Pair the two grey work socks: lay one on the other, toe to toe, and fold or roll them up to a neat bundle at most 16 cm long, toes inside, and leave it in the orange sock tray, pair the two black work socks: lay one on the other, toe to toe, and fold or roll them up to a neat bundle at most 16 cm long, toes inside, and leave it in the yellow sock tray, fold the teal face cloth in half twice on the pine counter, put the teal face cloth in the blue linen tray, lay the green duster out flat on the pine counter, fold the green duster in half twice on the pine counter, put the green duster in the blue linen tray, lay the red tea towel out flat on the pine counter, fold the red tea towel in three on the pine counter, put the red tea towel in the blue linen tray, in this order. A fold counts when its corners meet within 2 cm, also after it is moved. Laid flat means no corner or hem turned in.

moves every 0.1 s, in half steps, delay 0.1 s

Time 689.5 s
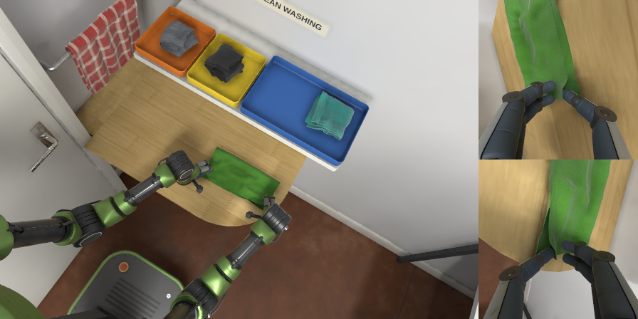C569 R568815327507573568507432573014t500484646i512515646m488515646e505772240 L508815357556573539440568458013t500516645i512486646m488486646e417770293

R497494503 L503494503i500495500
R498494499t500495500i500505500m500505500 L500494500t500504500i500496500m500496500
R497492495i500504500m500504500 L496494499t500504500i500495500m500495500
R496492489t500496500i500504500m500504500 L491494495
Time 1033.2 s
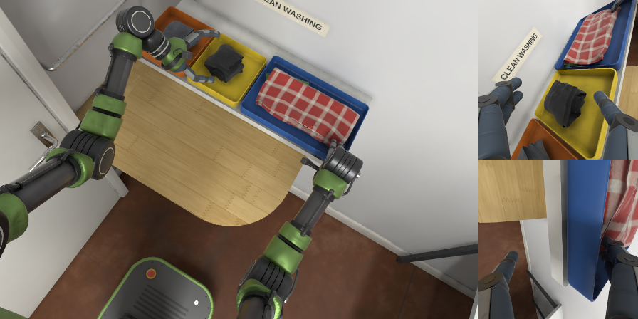C569 R602743344529574561532433567126t500428646i512571647m488571647e544705251 L507705407587538532498566425111t500565646i512437647m488437647e436697322

R497506495i500499500
R495504491i500498500
R494502488i500497500m500499500
R493502487m500498500
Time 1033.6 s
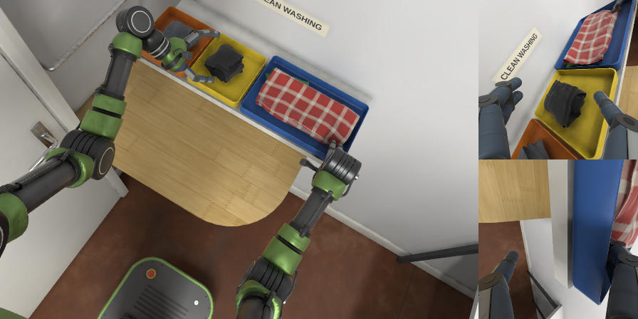C569 R602744343529574561532433567126t500428646i512573646m488572646e543706250 L507705407587538532498566425111t500565646i512437647m488437647e436697322

R493500487i500496501
R493500487i500495501m500497500
Ri500494502
Rm500496501
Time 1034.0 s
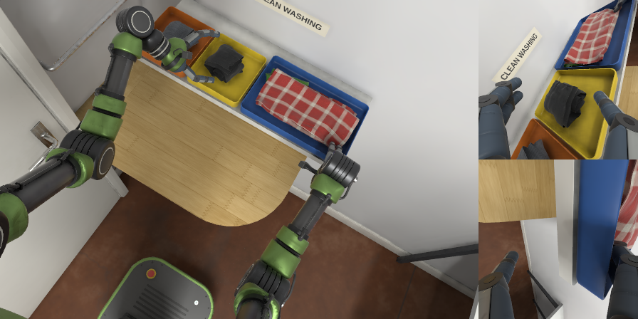C569 R601744342529574561532433567126t500428646i512572645m488572646e543707249 L507705407587538532498566425111t500565646i512437647m488437647e436697322

R498500496i500495502
hold
Rm500498501
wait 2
R500496497i500495502m500498501
R500490497
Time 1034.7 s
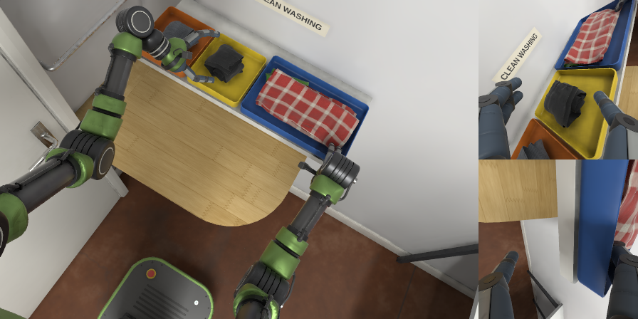C569 R601744341529574561532432567125t500428646i512571646m488570646e542707248 L507705407587538532498566425111t500565646i512437647m488437647e436697322

R500482497
R498474499m500499501
R500466500i500498501m500501500
R502458501i500502500
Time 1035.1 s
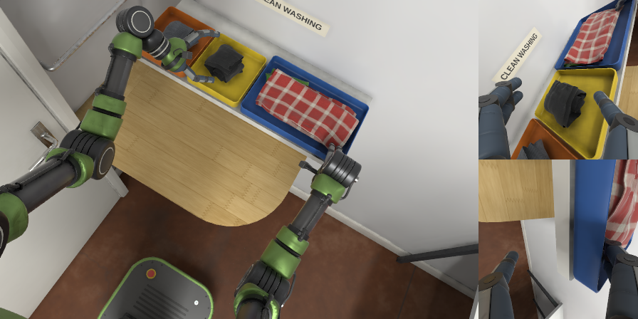C569 R600741341529574561532433567123t500428646i512567648m488569647e543707249 L507705407587538532498566425111t500565646i512437647m488437647e436697322

R502454504i500504499
R502454507
R502458510i500502499
R501464508
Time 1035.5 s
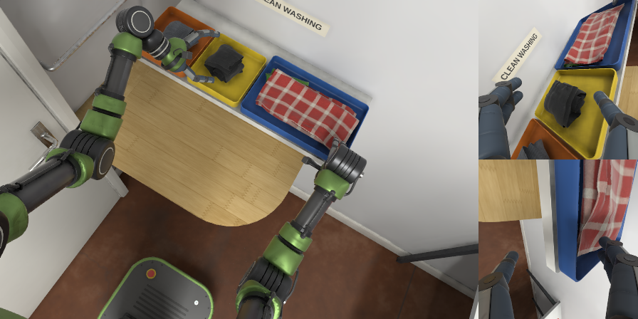C569 R601735342529574561532433567125t500428646i512570647m488570647e544705251 L507705407587538532498566425111t500565646i512437647m488437647e436697322

R501476506
hold
hold
hold
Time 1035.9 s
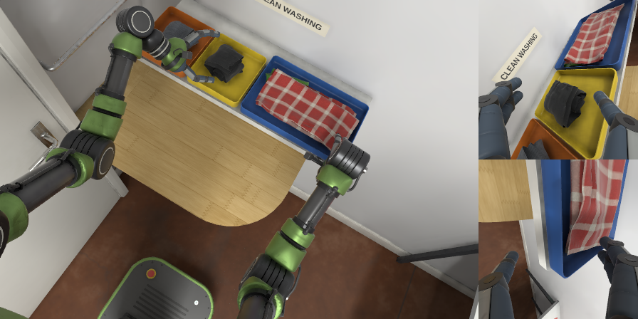C569 R601732343529574561532433567125t500428646i512570647m488570647e545704252 L507705407587538532498566425111t500565646i512437647m488437647e436697322

hold
R500490497503500500500
R500482497504500498500
R500470497508500496500
R500458497512500494500
R500448497516500493500
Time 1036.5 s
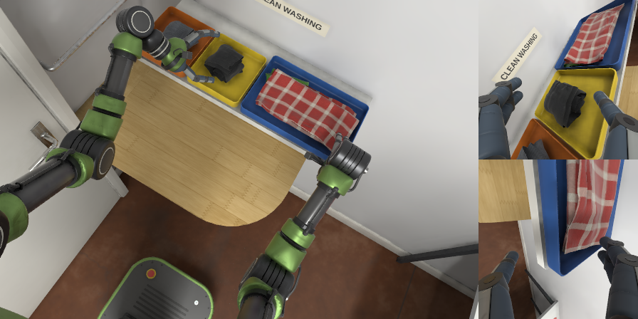C569 R601730343529573562531432566125t500428646i512570647m488570647e545704252 L507705407587538532498566425111t500565646i512437647m488437647e436697322

R500440497518500491500
R501436498520500491500
R500434500520500491500
R502434501519500492500
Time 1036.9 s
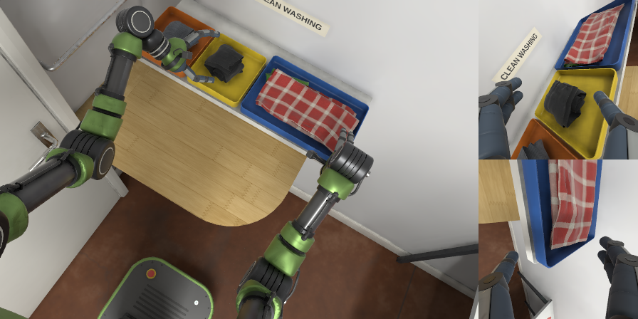C569 R601721344532566568528425559125t500428646i512570647m488570647e544706250 L507705407587538532498566425111t500565646i512437647m488437647e436697322

R502432504518500491500
R508430509516500493500
R511428514515500491500
R515432520513500493500
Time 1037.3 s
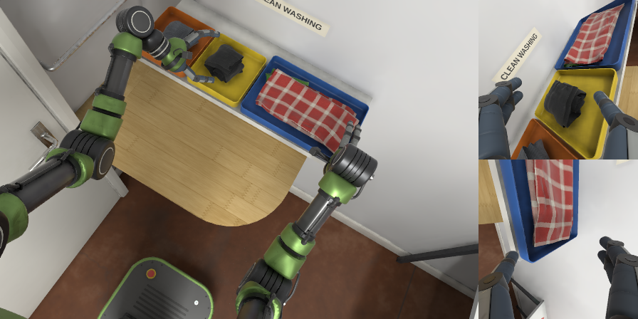C569 R602711345535557574525418552125t500428646i512570647m488570647e544706249 L507705407587538532498566425111t500565646i512437647m488437647e436697322

R518440525513500493500
R522456530511500496500
R523470535
R527480543
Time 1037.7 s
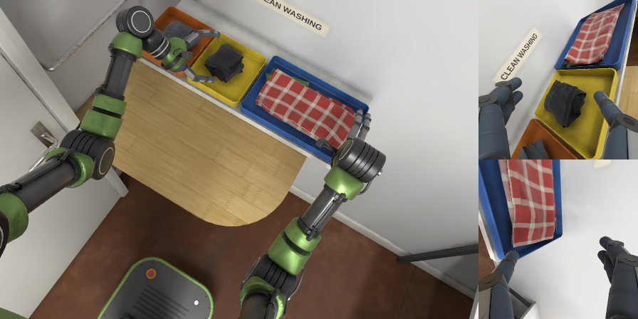C569 R605701349537551578522414546125t500428646i512570647m488570647e546703252 L507705407587538532498566425111t500565646i512437647m488437647e436697322

R531486551500500500500
R534490556497500500500
R536494557496500502500
R534498556496500502500
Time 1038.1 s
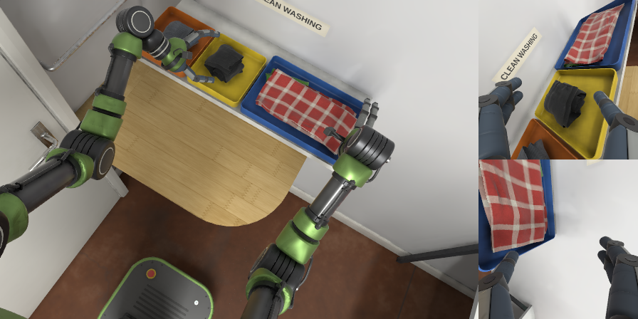C569 R610699358537551578522414546125t500428646i512570647m488570647e551696260 L507705407587538532498566425111t500565646i512437647m488437647e436697322

R534500556496500502500
R533506555
R532508552496500502500
R529512547
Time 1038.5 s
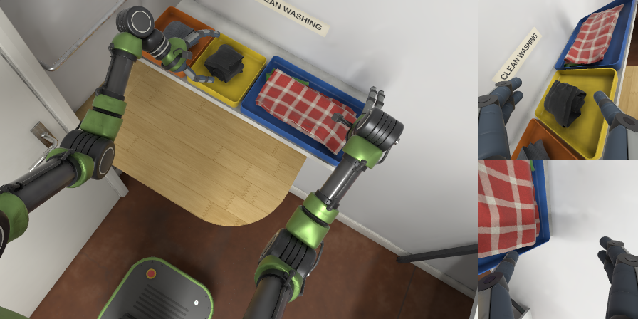C569 R615699366536552577523415547125t500428646i512570647m488570647e554690265 L507705407587538532498566425111t500565646i512437647m488437647e436697322

R526512541
R519512534497500500500
R515508525
R509506515
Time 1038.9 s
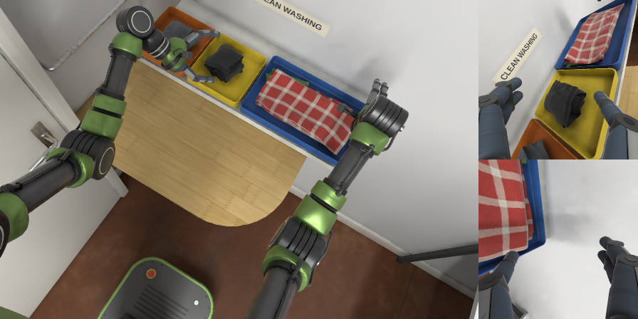C569 R620701373536554576523416549125t500428646i512570647m488570647e558683270 L507705407587538532498566425111t500565646i512437647m488437647e436697322

hold
hold
hold
hold
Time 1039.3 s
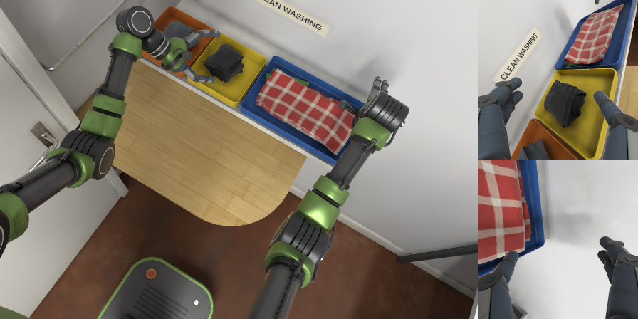C569 R621702376536554576523416549125t500428646i512570647m488570647e558680272 L507705407587538532498566425111t500565646i512437647m488437647e436697322

R499498504
R500500510503500500500
R497502516504500498500
R497506516504500498500
R497506516504500498500
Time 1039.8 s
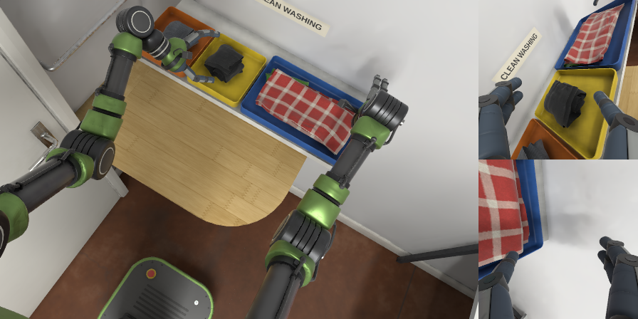C569 R621703378536553576523415548125t500428646i512570647m488570647e558680273 L507705407587538532498566425111t500565646i512437647m488437647e436697322

R499506514504500498500
R499508514504500498500
R497508513504500498500
R497510513504500498500
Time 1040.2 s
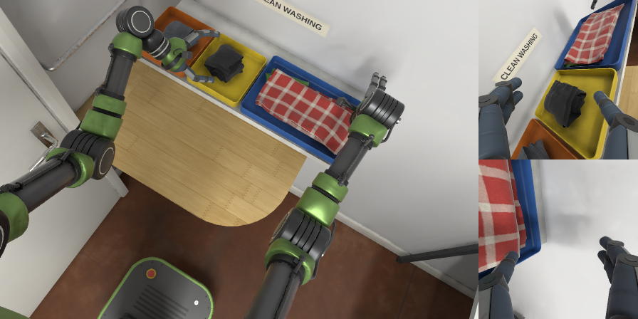C569 R621704381537551578522414546125t500428646i512570647m488570647e558678274 L507705407587538532498566425111t500565646i512437647m488437647e436697322

R497510513
R499512514
R500514513
R498516512
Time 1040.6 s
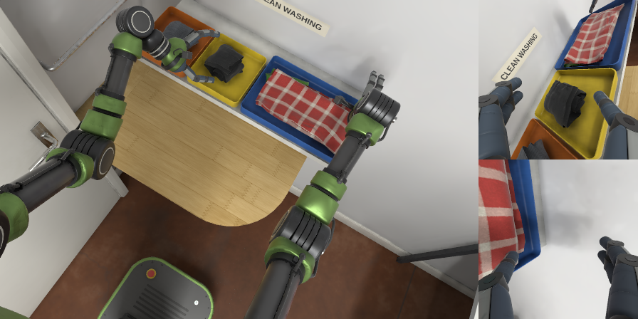C569 R621706383537550578522413545125t500428646i512570647m488570647e558678274 L507705407587538532498566425111t500565646i512437647m488437647e436697322

R498518509
R499518504
R500518503
R500520500
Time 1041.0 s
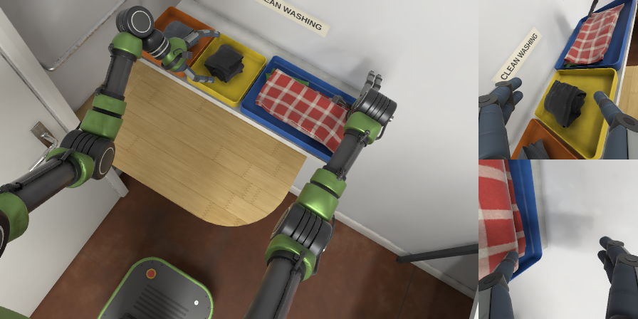C569 R621709385537550578522413545125t500428646i512570647m488570647e558676276 L507705407587538532498566425111t500565646i512437647m488437647e436697322

R498520499
R500518497
R498514496
R498508499
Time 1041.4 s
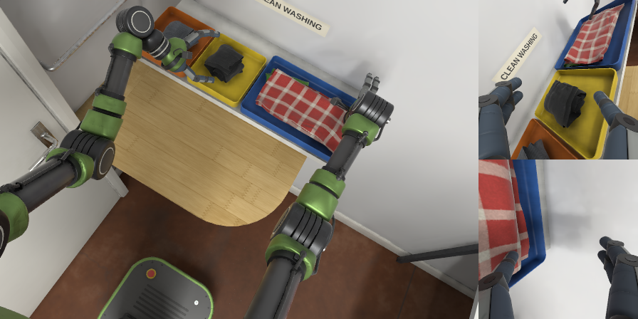C569 R621713385537550578522413545125t500428646i512570647m488570647e558676276 L507705407587538532498566425111t500565646i512437647m488437647e436697322

R499504502
R499500504
R498498506
R498498506
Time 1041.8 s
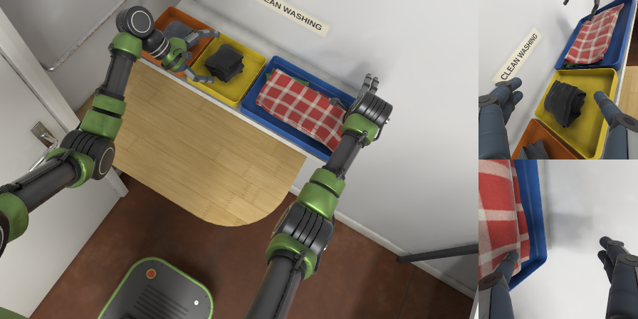C569 R621713386537550578522413545125t500428646i512570647m488570647e558674277 L507705407587538532498566425111t500565646i512437647m488437647e436697322

R498498506
R499498504
hold
hold
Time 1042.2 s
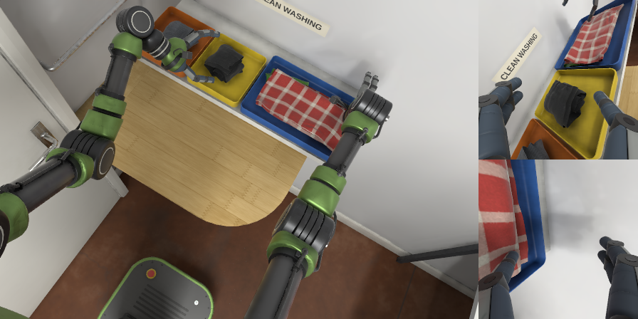C569 R621713388537550578522414545125t500428646i512570647m488570647e558673277 L507705407587538532498566425111t500565646i512437647m488437647e436697322

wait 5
R497498497
R497500500
R495500503
R495500506
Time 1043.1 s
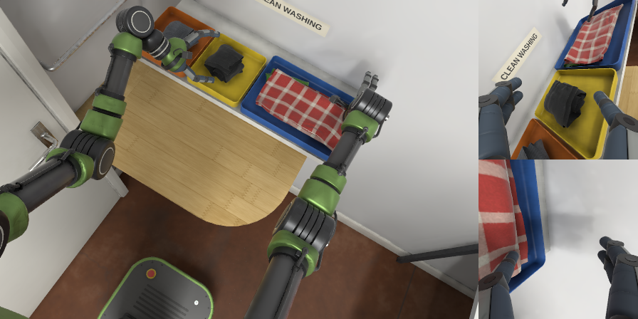C569 R621713388537550578522414545125t500428646i512570647m488570647e558672278 L507705407587538532498566425111t500565646i512437647m488437647e436697322

R495500506t500500499
R495500506
R493498505
R495498503
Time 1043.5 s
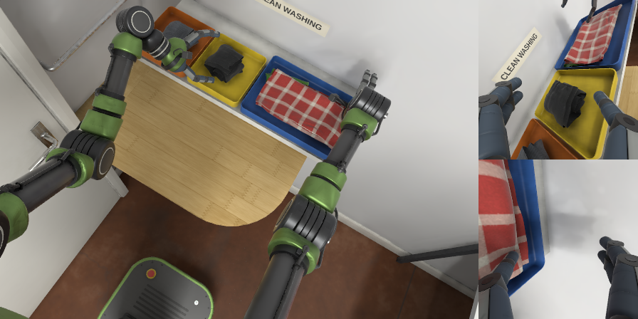C569 R620714390537550578521414545124t500429645i512570647m488570647e559670279 L507705407587538532498566425111t500565646i512437647m488437647e436697322

hold
R496498499
R497498497
Rt500500501
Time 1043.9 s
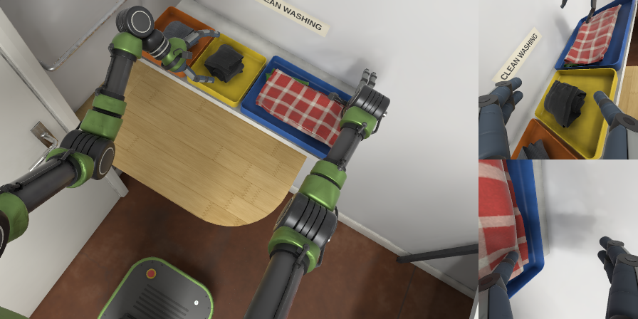C569 R620713390537550578521414545124t500429645i512570647m488570647e558670280 L507705407587538532498566425111t500565646i512437647m488437647e436697322

hold
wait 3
R498494496
R498488496
R498480496
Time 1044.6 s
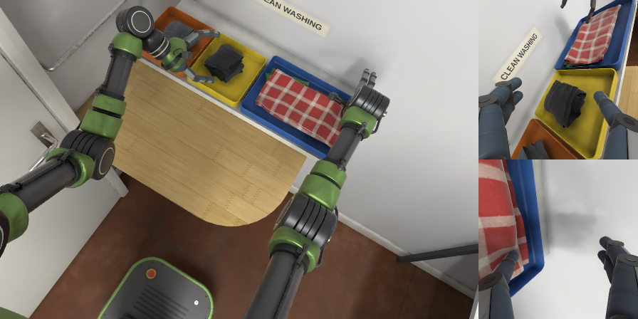C569 R620713390537550578521414546124t500428646i512570647m488570647e558670280 L507705407587538532498566425111t500565646i512437647m488437647e436697322

R497472495
R495466491
R491462485
R488462480
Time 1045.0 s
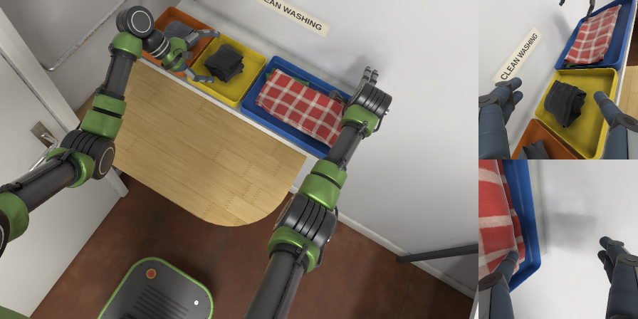C569 R620709390537550578522414545125t500428646i512570647m488570647e558671279 L507705407587538532498566425111t500565646i512437647m488437647e436697322

R485466475
R485474475
R488480477
R490488484
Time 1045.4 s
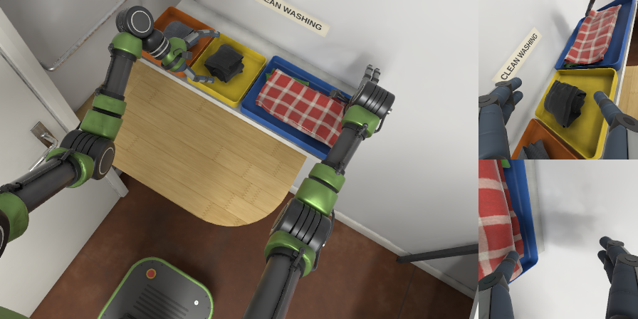C569 R618705387537550578522413545124t500428646i512570647m488570647e557676277 L507705407587538532498566425111t500565646i512437647m488437647e436697322

hold
hold
hold
hold
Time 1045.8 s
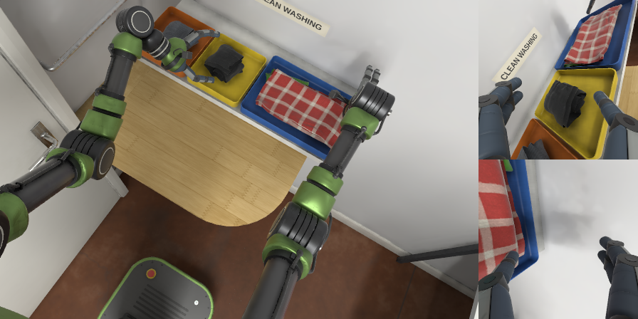C569 R617704386537550578522413545124t500428646i512570647m488570647e556677276 L507705407587538532498566425111t500565646i512437647m488437647e436697322

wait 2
R497496487t500506500i500494500m500494500
R494494479t500512500i500488500m500489500
R488490467
R484486456499500502500t500503500i500498500m500498500
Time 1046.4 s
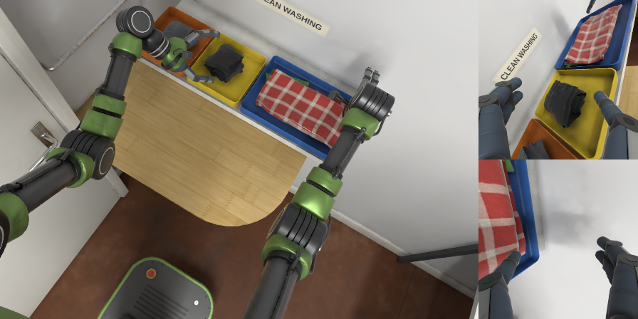C569 R616704385537550578522414545112t500434646i512564647m488564647e556678275 L507705407587538532498566425111t500565646i512437647m488437647e436697322

R480486445t500501499i500499499m500499499
R476486437t500504500i500497500m500498500
R475490433497500500500t500511501i500491501m500492501
R473492432497500500500t500503500i500498500m500498500
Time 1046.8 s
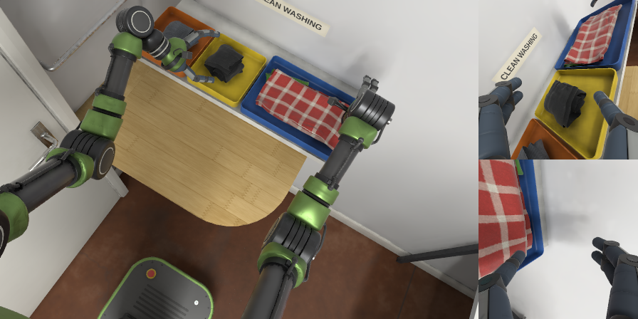C569 R614702378537551578522414546102t500440646i512559647m488559647e554684271 L507705407587538532498566425111t500565646i512437647m488437647e436697322

R473494432496500502500t500498500i500501500m500501500
R471496430t500495499m500503499
R470498429
R468502428
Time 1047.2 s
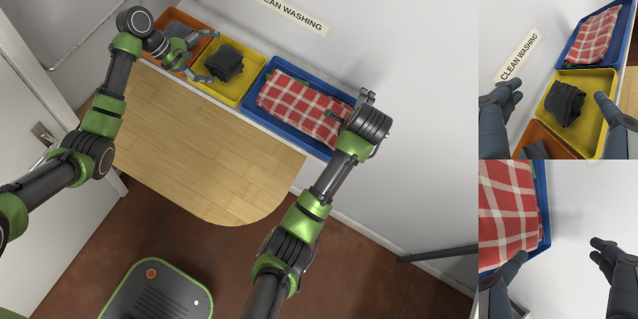C569 R609701366536553577523415547098t500442646i512557647m488558647e551694263 L507705407587538532498566425111t500565646i512437647m488437647e436697322

R468508425
R468512425501500498500
R470516429
R471520435
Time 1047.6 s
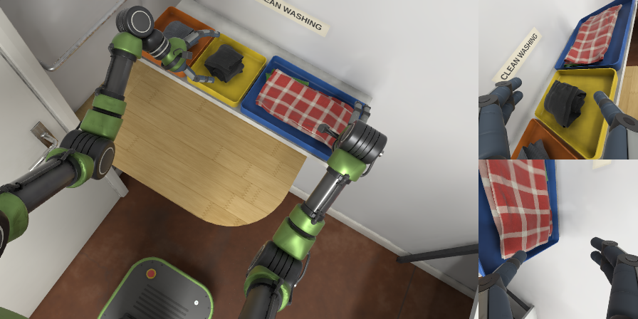C569 R605702356536552577523415547100t500441645i512557647m488558647e548700258 L507705407587538532498566425111t500565646i512437647m488437647e436697322

R476526444499500502500
R481534454495500503500
R485546462489500507500
R490558468487500507500
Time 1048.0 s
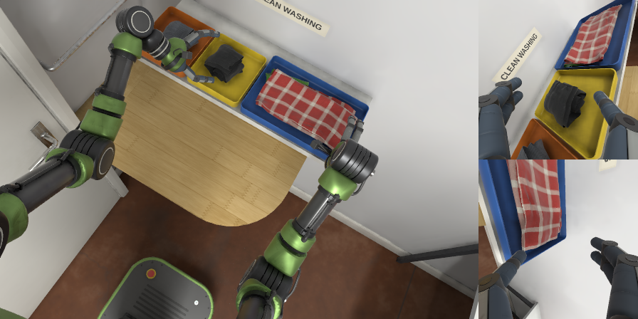C569 R601706347536553577523415548100t500441645i512557647m488558647e544706250 L507705407587538532498566425111t500565646i512437647m488437647e436697322

R492568475484500507500
R494572479482500509500
R496572486480500509500
R496570492480500509500
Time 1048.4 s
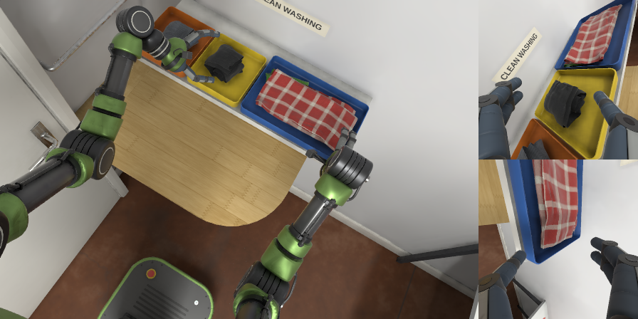C569 R600717343534561572526421555100t500441645i512557647m488558647e542707248 L507705407587538532498566425111t500565646i512437647m488437647e436697322

R498564496480500509500
R500558497482500509500
R500546497487500507500
R500534497489500504500
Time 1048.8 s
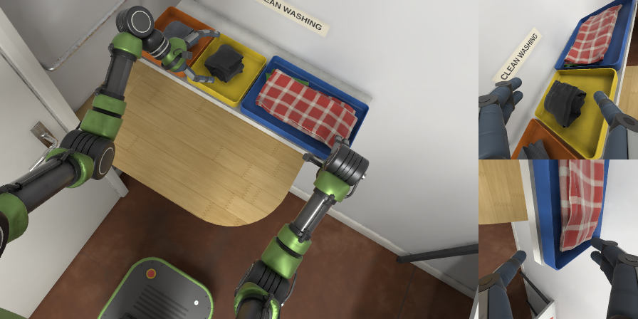C569 R599727342531569565530428562100t500441645i512557647m488558647e543707249 L507705407587538532498566425111t500565646i512437647m488437647e436697322

R500520497493500502500
hold
hold
R497500497
